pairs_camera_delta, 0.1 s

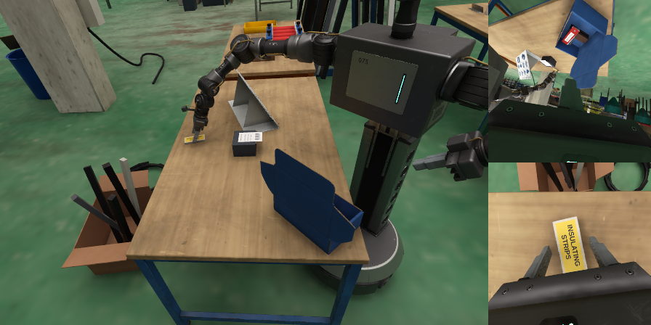R -264 -143 1464, -34 76 55, -18 -63 76, 73. L 427 5 670, -53 22 82, -58 62 -53, 0. Base. Camera 1633, -9 -75 -65

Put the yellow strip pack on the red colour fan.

R: position x=+0 y=+5 z=+4 grip=-2 | L: position x=+0 y=+0 z=+0 | base forward=+0 left=+0 turn_left=+0.0
